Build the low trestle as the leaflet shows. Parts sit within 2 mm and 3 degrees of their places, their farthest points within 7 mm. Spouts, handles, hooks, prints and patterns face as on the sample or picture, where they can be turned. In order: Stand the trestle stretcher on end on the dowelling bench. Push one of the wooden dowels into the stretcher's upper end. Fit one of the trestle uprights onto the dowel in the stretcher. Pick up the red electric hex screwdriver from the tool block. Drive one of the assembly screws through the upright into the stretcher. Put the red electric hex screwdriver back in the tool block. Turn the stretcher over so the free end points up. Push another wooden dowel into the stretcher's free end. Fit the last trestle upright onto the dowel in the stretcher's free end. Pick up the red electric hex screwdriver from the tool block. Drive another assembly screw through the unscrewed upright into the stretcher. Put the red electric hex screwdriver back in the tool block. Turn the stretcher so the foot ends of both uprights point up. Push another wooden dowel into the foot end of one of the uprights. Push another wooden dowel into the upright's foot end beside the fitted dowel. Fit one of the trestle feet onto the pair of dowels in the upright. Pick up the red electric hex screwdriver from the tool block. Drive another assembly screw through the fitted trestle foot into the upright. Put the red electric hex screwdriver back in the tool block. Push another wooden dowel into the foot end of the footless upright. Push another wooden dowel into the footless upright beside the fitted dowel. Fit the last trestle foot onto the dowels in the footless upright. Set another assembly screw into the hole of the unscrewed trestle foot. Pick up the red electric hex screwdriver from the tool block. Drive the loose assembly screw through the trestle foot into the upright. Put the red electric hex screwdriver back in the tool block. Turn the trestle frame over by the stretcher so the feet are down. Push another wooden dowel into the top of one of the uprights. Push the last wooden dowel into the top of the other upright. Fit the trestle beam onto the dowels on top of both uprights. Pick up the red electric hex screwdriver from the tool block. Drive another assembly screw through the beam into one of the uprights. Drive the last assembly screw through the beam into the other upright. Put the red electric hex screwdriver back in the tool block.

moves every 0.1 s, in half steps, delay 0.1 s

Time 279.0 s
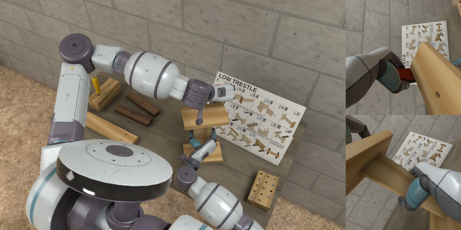C550 R514767452482501598598501518025t521528650i530582652m505567651e577789318 L530723461490571570401501484035t522471653i530416654m505415654e404666460

hold
hold
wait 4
Rt504543486i500482496
hold
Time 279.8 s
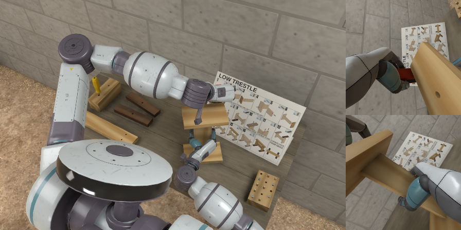C550 R514767452482501598598501518025t521528650i530581651m505566651e577789318 L531723461491571570401501486035t522471653i530416654m505415654e404667460

hold
L501498496500502500500
L501498496500504500500
L501498496498504500500
L503498497498504500500
hold
